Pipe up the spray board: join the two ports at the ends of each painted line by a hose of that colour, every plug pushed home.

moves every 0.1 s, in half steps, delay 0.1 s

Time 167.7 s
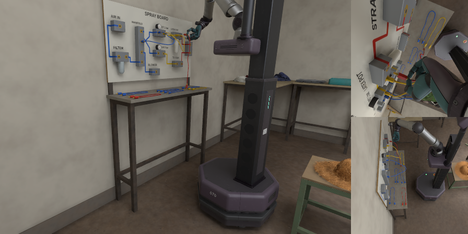C515 R522449692415517451512598513000t517534607i520550608m506544563r490543556l478542552e558378630

hold
hold
hold
R501500497
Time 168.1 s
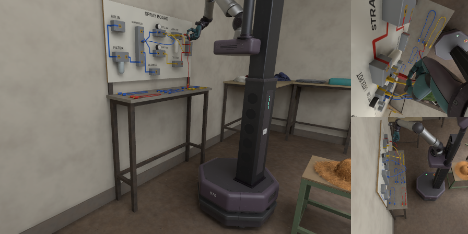C515 R522449692414516451512599512000t517534607i520550608m506544563r490543556l478542552e558378630

R501500496
hold
hold
hold
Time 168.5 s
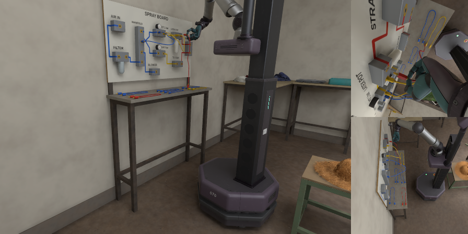C515 R522449692414516451512599512000t517534607i520550608m506544563r490543556l478542552e558378630

hold
R499500503496492495500
R496502506492486490500
R493506511489480487500
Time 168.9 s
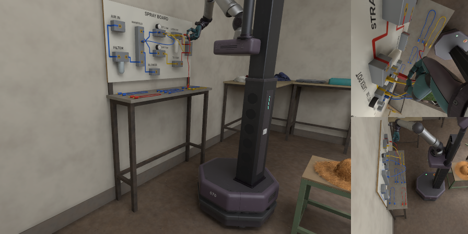C515 R522449692415517450513599511000t517534607i520550608m506544563r490543556l478542552e558378630

R491508511489480487500
R489504512492484490500
R489502510
R489500510
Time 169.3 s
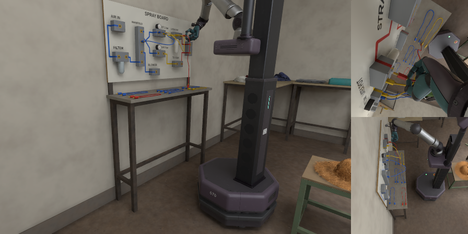C515 R520450693422520441518598508000t517534607i520550608m506544563r490543556l478542552e556383635

R491498510
R492498509
R492498509
R494498508
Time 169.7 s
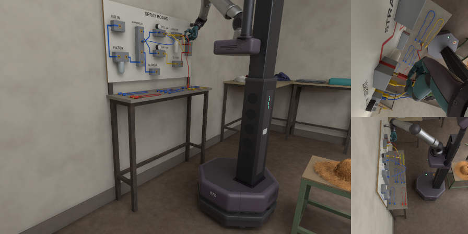C515 R519450695423520440519598508000t517534607i520550608m506544563r490543556l478542552e556385637

R494498508
hold
R498498505t501506497i501493495
Rt502507496i502492494
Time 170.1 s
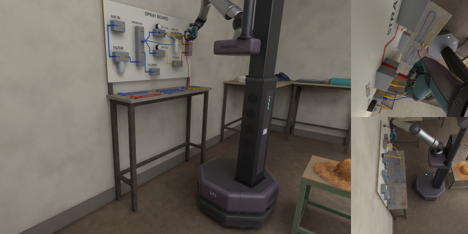C515 R518450696423520440519598508000t516534607i520550608m506544563r490543556l478542552e556386638

Rt502508496i501491494m500501499l500500499
Rt502509495i501490493
Rt503510495i502489493
hold
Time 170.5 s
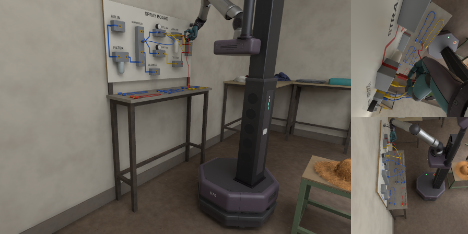C515 R518450696423520440519598507000t516535607i519550608m506545563r490543556l478542551e556386638

R498498501500504500500t503514492i503485489m500500501l500500501
R496496501497512499500t504521486i504480483e492498490
R492496503497522497500t505522485i505479482
R489494504496526495500l501500500
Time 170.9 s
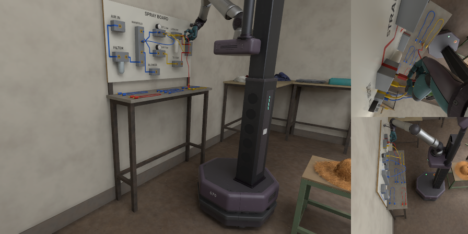C515 R518450696421520442520598506000t515535607i520550608m506545563r490543556l478542551e556386638

R487494506496526495500m500500499
R486494509
R484496514
R480498515
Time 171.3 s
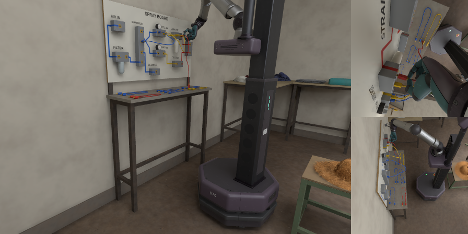C515 R516449697415520452523597502000t515535607i519550608m506545563r490543556l478542551e555384635

R479498518
R477498519
R478496516
hold
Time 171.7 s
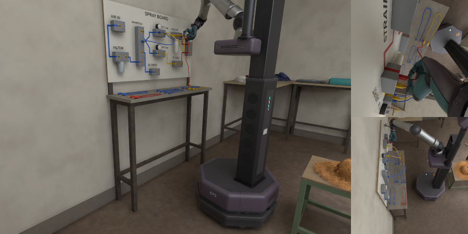C515 R516450698414521453523597501000t513536606i519551608m506545562r490543556l478542551e555385636

hold
hold
hold
hold
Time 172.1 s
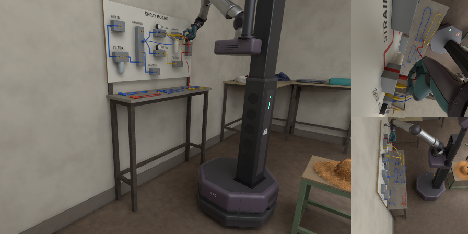C515 R515450698414521453523597501000t513536606i519551608m506545562r490543556l478542551e554386636

hold
R489496506t507521487
R498498501502500499500t506515490i504485487m500500502r500500501l501499501
R502498499t505504498i501501496m500499503r500497503l501499504
